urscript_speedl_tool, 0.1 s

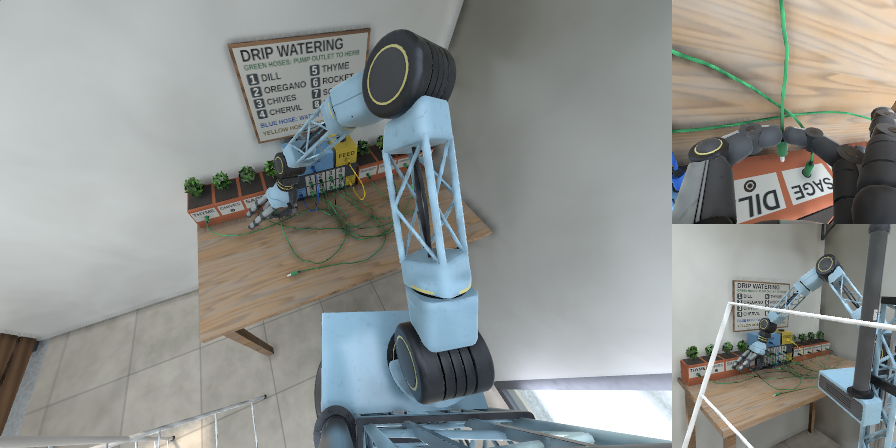R -246 743 584, -34 94 -6, -82 -33 -46, 0, tips 0 -15 158, 30 115 165, 0 9 160, -30 109 169. Base. Head -2 54. Camera 1604, 0 81 59, 100 0 0

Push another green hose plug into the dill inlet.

speedl(in_tool([-0.080, -0.078, 0.017, -0.01, -0.03, 0.19]), a=5)
rq_move(255)
set_thumb([0.000, 0.010, 0.000])
set_index([0.000, -0.033, 0.021])
set_middle([0.000, -0.012, -0.008])
set_ring([0.000, 0.000, 0.000])
set_base([0.000, 0.000, 0.00])
set_head([0.00, 0.00])
